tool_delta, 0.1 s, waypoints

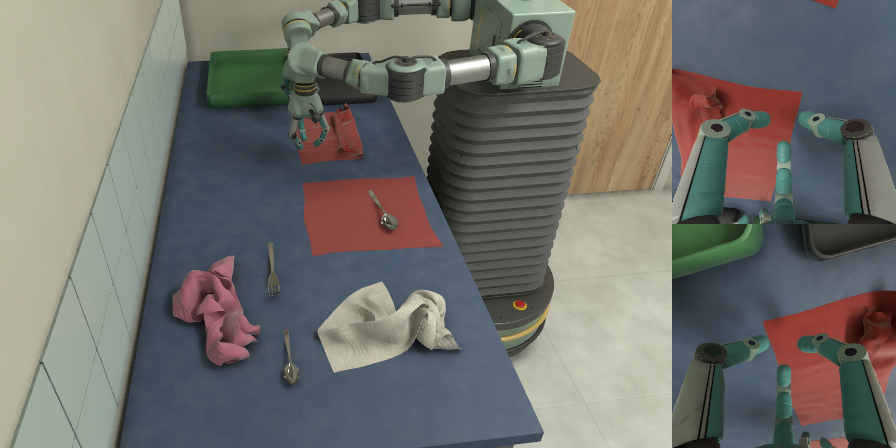R -113 822 1696, 0 100 -1, 81 0 -59, 38, tips 0 -28 145, 23 13 145, -23 13 145. L -82 822 1461, 0 100 0, -63 0 -77, 38, tips 0 28 145, 23 -13 145, -23 -13 145. Base. Camera 874, 0 61 80, 100 0 0

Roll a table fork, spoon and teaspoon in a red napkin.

R499497503501500495501t500497502i504502502m496503502 L500503503499499505501t500502500i504498502m496498502 B500500500
